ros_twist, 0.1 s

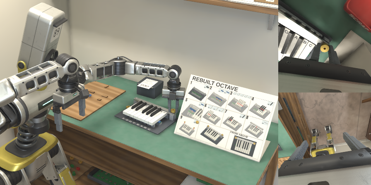R 322 -113 341, 0 0 -100, 0 -100 0, 110. L 387 590 64, 4 -1 -100, 96 29 4, 25. Base. Camera 1093 -970 1033, -45 77 -46, 86 51 2

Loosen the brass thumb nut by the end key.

right_twist: {linear: {x: 0.000, y: 0.000, z: 0.000}, angular: {x: 0.00, y: 0.00, z: 0.00}}
right_gripper: {position: 0.110}
left_twist: {linear: {x: 0.000, y: 0.000, z: 0.000}, angular: {x: -0.04, y: 0.04, z: 0.37}}
left_gripper: {position: 0.000}
cmd_vel: {linear: {x: 0.000, y: 0.000}, angular: {z: 0.00}}
